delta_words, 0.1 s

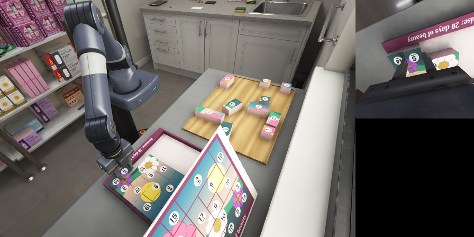R -254 594 359, 2 100 -2, 60 0 80, 42. Base. Camera 653, -7 69 72, 99 10 0

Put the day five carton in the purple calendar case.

R near 1 ccw 1 open 10 B500500500
